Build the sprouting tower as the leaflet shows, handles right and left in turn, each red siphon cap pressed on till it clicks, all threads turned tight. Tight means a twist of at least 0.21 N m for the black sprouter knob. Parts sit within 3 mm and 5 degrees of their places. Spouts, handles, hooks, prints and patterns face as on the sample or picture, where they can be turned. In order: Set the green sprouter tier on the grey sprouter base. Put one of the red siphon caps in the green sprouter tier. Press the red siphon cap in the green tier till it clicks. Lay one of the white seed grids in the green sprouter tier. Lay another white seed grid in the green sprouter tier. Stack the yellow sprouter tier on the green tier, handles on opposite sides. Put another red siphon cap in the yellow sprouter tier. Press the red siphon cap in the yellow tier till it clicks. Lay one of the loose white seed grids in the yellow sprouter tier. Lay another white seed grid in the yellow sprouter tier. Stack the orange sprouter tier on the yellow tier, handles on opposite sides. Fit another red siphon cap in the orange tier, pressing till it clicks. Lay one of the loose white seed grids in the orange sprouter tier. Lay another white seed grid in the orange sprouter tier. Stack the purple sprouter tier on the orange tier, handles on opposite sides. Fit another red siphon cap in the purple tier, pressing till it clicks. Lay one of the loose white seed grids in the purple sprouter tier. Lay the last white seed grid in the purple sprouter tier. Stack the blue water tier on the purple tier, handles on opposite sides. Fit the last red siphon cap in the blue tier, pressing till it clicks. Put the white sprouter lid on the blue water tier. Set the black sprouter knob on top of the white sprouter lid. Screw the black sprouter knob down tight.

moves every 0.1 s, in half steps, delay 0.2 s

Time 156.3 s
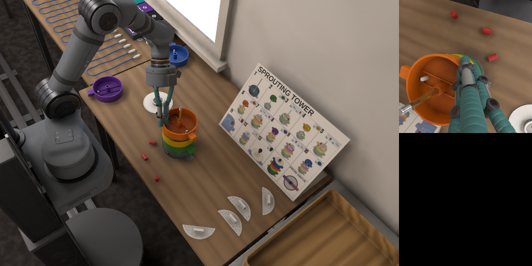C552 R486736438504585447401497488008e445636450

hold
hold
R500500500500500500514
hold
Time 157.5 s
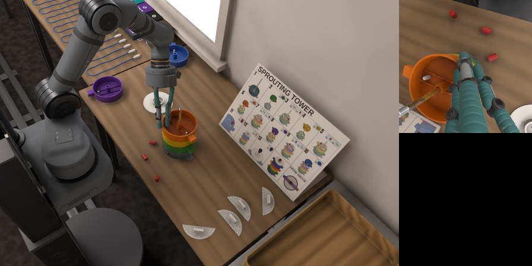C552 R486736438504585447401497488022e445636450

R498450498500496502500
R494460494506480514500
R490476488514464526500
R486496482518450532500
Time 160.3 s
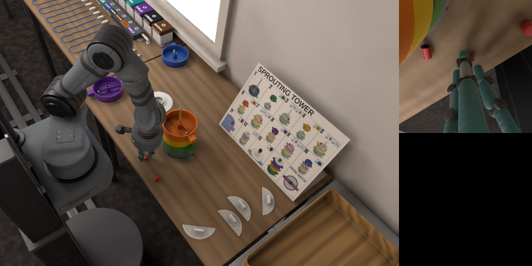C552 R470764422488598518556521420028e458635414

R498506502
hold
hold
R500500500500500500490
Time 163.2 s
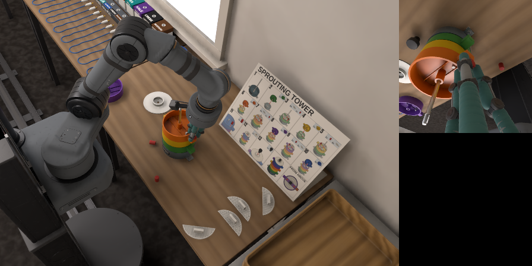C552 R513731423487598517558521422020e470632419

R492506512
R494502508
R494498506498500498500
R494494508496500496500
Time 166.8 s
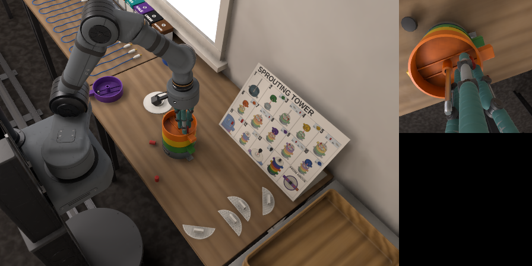C552 R506733432506600497587493452019e450628429

R500516500
R500516500
R500514498500502500500
R500516498
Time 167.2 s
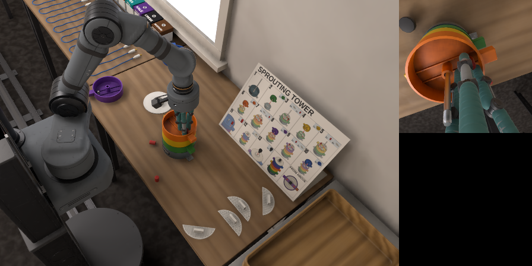C552 R505736432506600497587493452019e452629429

R500518498500502500500
R500518500
R500520500
R500522500
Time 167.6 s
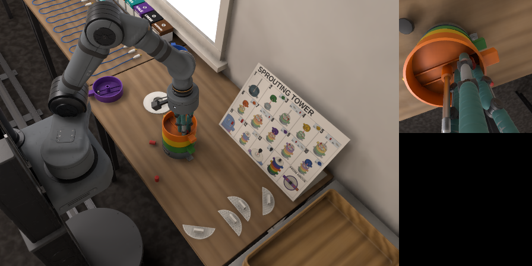C552 R505738432506600497587493450019e453630429

hold
R500512500
R500504500
R500498500
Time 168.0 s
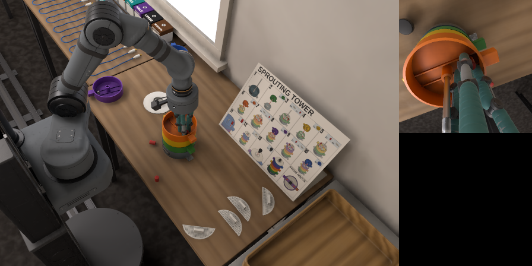C552 R505738432507600496586492450019e453630429

R500494500
hold
R500496500
hold
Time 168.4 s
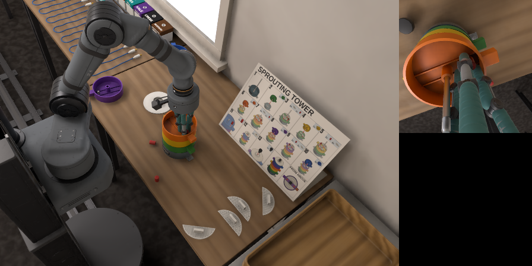C552 R505737432506600496587493450019e453630429

hold
R500502500
R500506500
R500506500
hold
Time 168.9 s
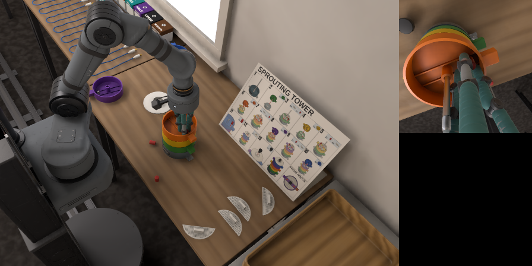C552 R505738432506600496587493450019e453629429

hold
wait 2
R500500500500500500510
R500502500500500500503
hold
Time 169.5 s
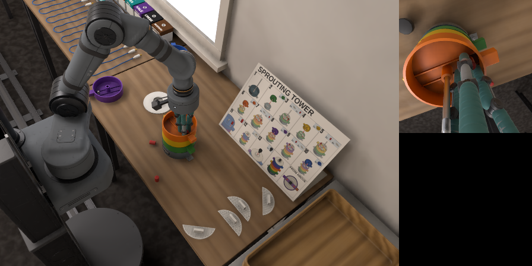C552 R506738432506600497587493450019e453630429

hold
hold
R496498500500496500500
R492498502500488500500
R492494502500488500500
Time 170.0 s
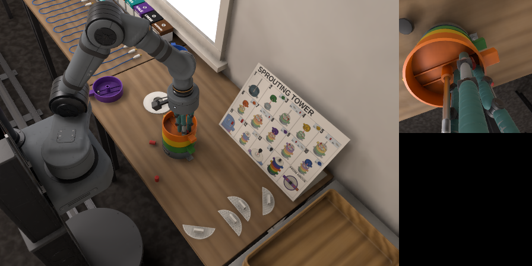C552 R506738432506600497587493450022e453630429

R496488502
R500478500500498500500
R502468500
R502458500
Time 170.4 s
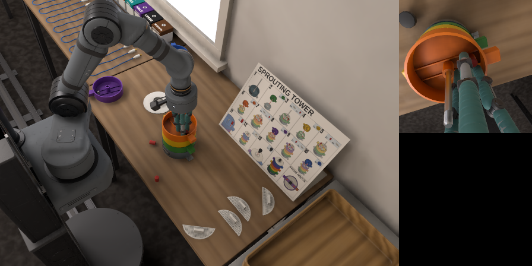C552 R504737432506600497590493456022e451629429

R500450500
R512458486
R534476464500500502500
R554502444
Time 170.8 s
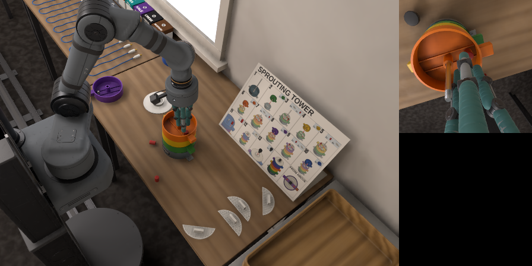C552 R504728432506600497590493457022e448626429

R566528432502498504500
R568544426
R568548426502498502500
R568548426
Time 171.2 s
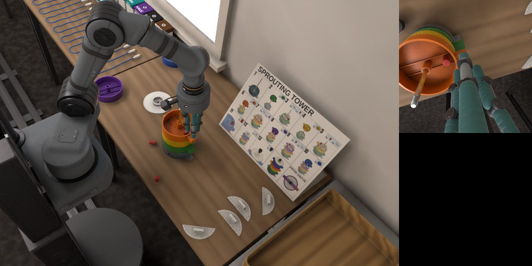C552 R514727422504600498590495457022e458628425

R568548428500498500500e578542460
R568548428500498500500e574548458
R568548426500498500500
R570548426500498500500
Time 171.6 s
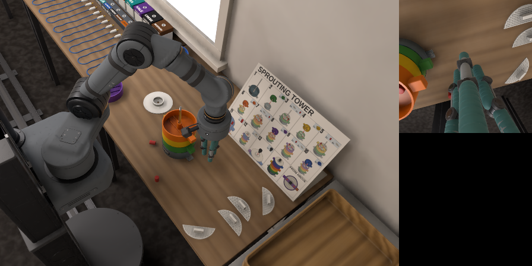C552 R529738406502600499591498458022e476635416

R570550426500498500500
R568548428500498500500
R566546430502498500500
R558538440
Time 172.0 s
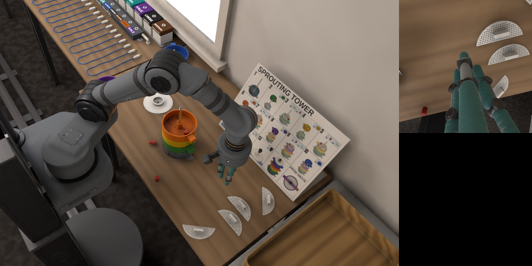C552 R544749390500600499591500459022e494646406

R544530456500498498500
R526516476
hold
R502500500
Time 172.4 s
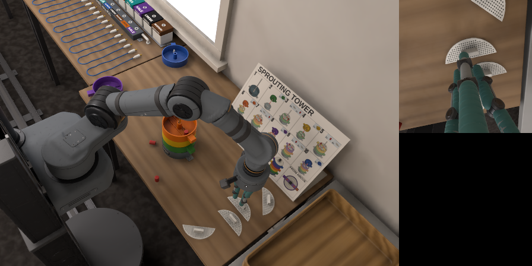C552 R555757377499600500592501461022e507656395

hold
hold
hold
R500518500500500500503
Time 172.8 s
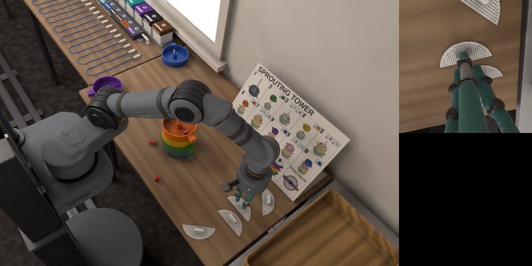C552 R557758376500600500592500461022e507657394

R502534500
R502538500
R502532500
R500518500
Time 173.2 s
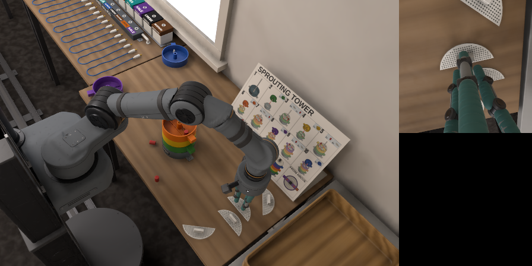C552 R557761376500600500592500461025e508659394

hold
hold
hold
R500500500500500500485
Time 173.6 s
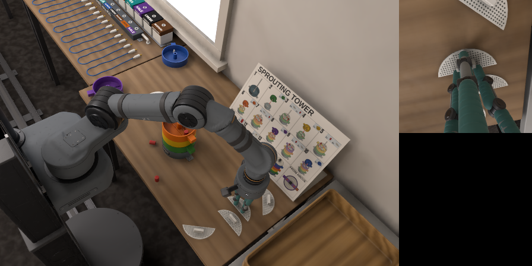C552 R557766376500600500592500461025e509662394

hold
hold
hold
hold
hold
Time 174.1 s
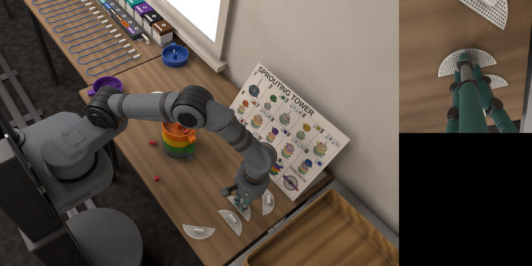C552 R557766376500600500592500461016e509661394

R500500500500500500494
hold
R500496500500500500504
R500488500
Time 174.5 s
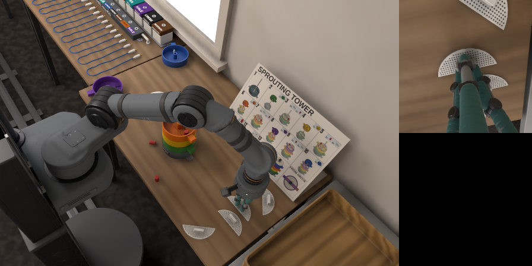C552 R557766376500600500592500461014e509661394

R500474500
R500460500
R494450508
R486442524
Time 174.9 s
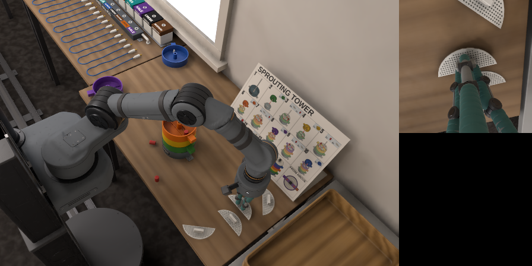C552 R557762376500600500592500461014e509660394

R476440546
R466440566e454462550
R458442578
R454446584
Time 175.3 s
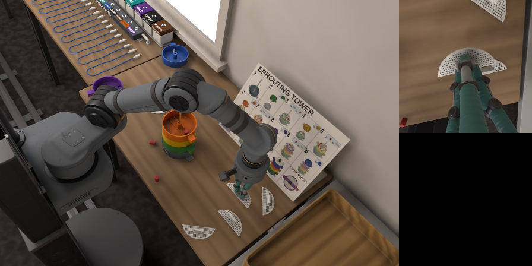C552 R553749383500600500592500461014e503651398

R454450584
R454452584
R452454584
R448458584
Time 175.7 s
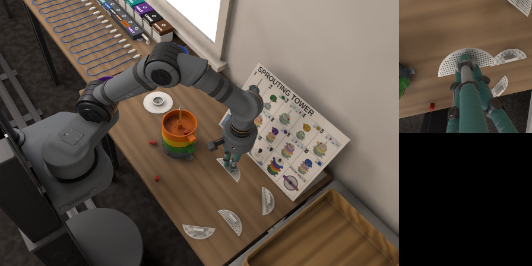C552 R544738401501600500592499461014e491642410

R444462584
R438468582
R434474582
R430482580
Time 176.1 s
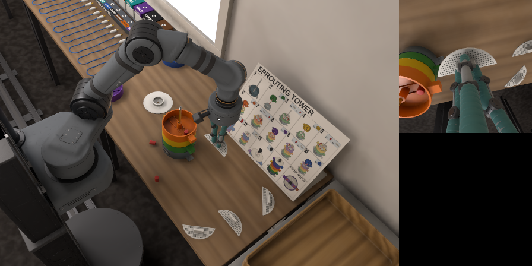C552 R532729419500600500592500461014e478635421

R426492576
R424500570
R434504558
R448508540
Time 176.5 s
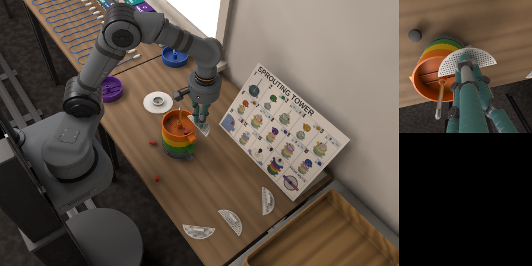C552 R517726436500600500592500461014e464630429

R468508522
R488504508
hold
hold
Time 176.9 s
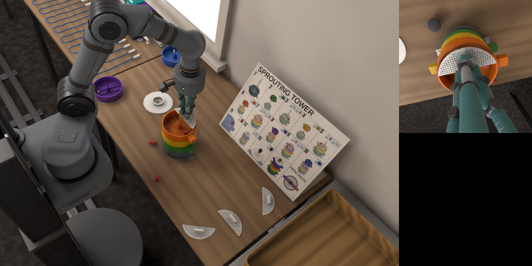C552 R507727443500600500592500461014e455628432

hold
R500506500502500498500
R500516498502500496500
R500526498
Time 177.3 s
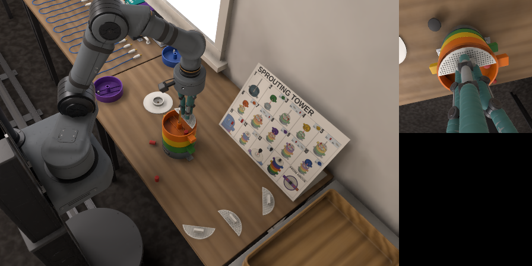C552 R507727443500600500592500461014e455628432

R500530500e506516504
R500532502
R500530502
R500522500
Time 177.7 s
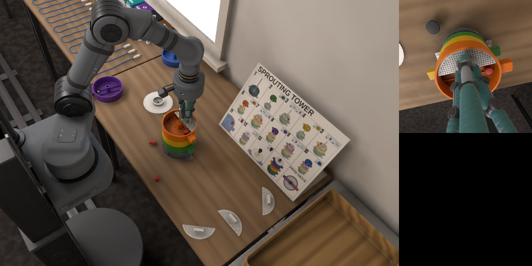C552 R507733443501600501592499461014e455629432

R500514498
R498506500
hold
hold
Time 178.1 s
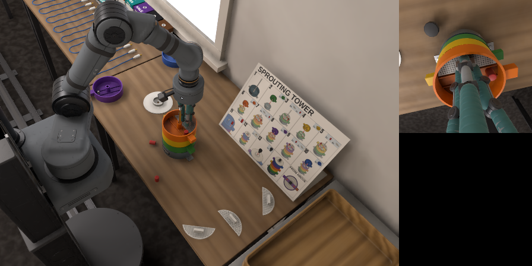C552 R507737443501600501592499461014e457631433

hold
R500502500500500500510
R500502500500500500507
hold
hold
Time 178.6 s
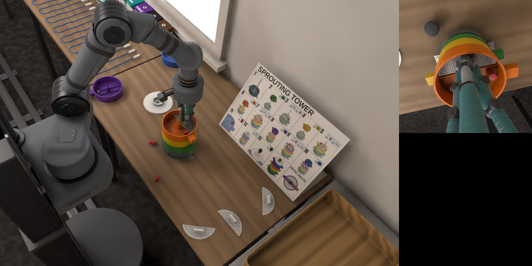C552 R507737443501600501592499461016e457631433

R502498500
R502490500
R500482500
R498472500
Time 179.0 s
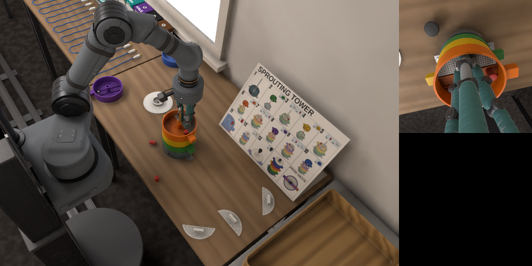C552 R507737443501600501592499461021e457631433

R498462498
R500454498
R502450498
R520454486
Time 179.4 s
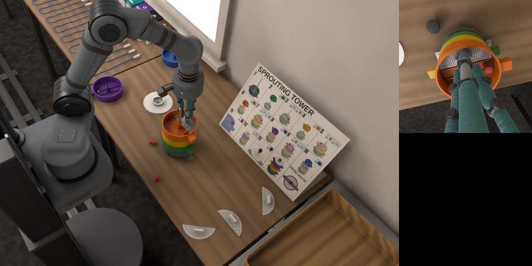C552 R507730443501600501592499461021e454629432

R536468470500502500500
R544500444500504502500
R542528422500506502500
R534540410500508500500
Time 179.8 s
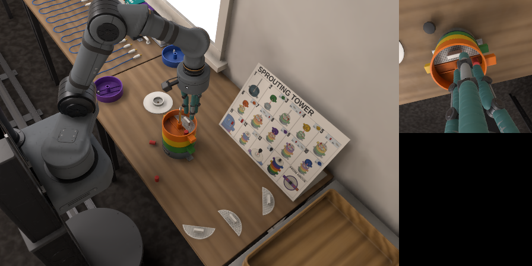C552 R512722438502600501592499460021e455628431

R526540404500508500500
R520540404500506500500
R518542404500506500500
R516542404498508500500
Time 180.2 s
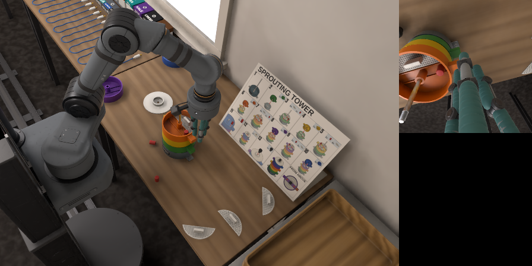C552 R519730419500600501589500455021e464630423

R516540404498508500500
R514540404498506500500
R512540402498506500500
R510540404498506498500
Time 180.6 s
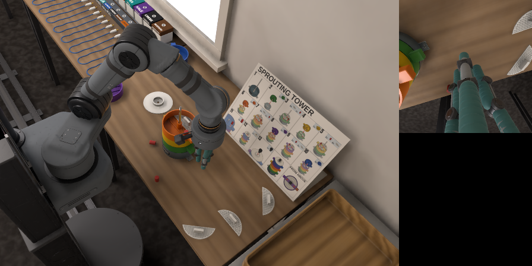C552 R522739398500600501587500451021e473633414

R508540404500508498500
R504540404500508500500e524536440
R500540404498506500500
R490538408498506500500
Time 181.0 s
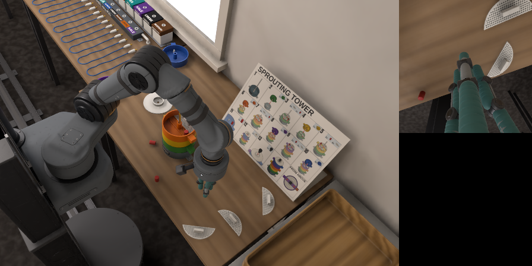C552 R524748377500600501584501446021e481638401

R484536414498506500500
R482528432498504500500
R482516456
R488506478498502498500
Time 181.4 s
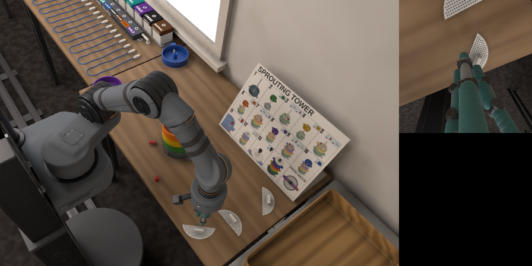C552 R522756358499600501582501443021e485645388

R496502494
hold
hold
hold
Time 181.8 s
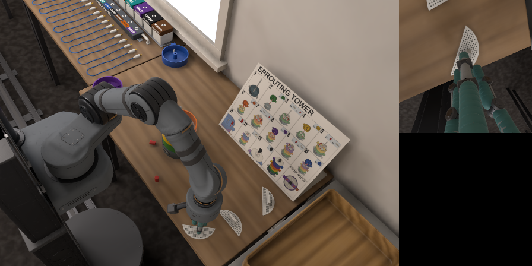C552 R520758354500600500581500442021e485646384

hold
R502518500500500500503
R502534500
R500540500
R500532500
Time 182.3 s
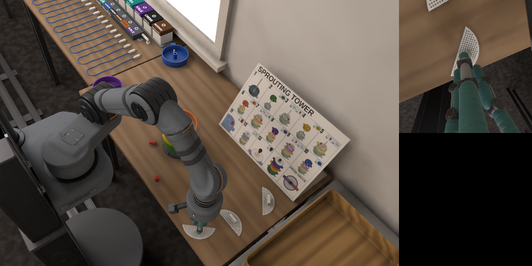C552 R520759354500600500581500442022e486647384

R500518502
hold
R500500500
hold
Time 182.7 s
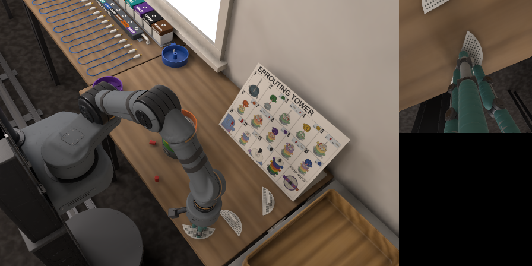C552 R520766354500600500581500442024e488651382

R500500500500500500486
R500500500
hold
hold
R500500500500500500493
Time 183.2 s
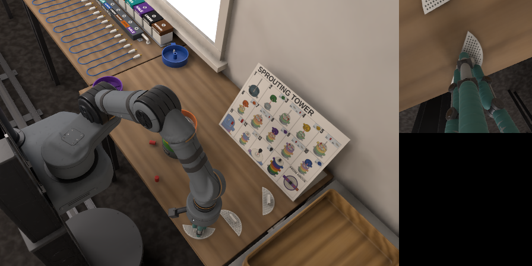C552 R520766354500600500581500442018e488651382

hold
R500498500
R500490500500500500504
R500482500
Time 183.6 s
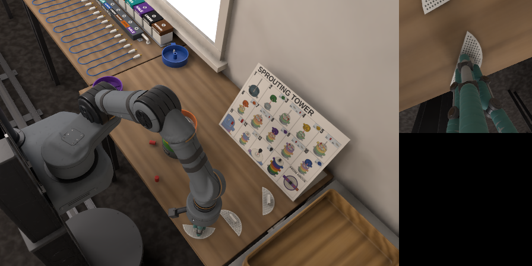C552 R520766354500600500581500442014e488651382

R498468500
R498456502
R494446516500506502500
R490440536500510502500
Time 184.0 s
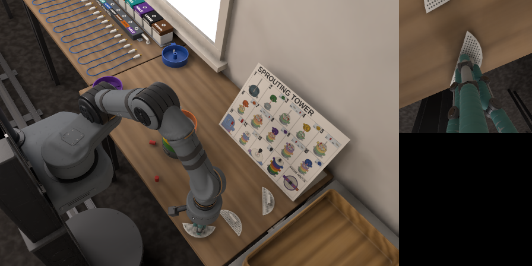C552 R520762354500600500581500442014e486648383

R484438560500516500500
R476440578500522500500
R472444588502526502500
R472450590502528502500
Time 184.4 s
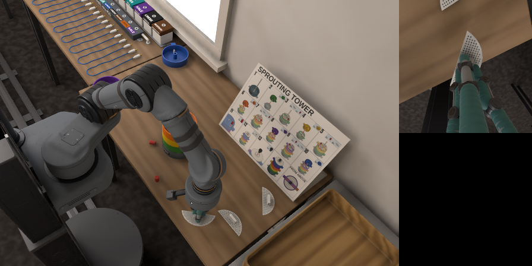C552 R518749361501600500577499436014e480640391

R472452592502528502500
R472452592502526502500
R472456594502526502500
R472460596500528502500
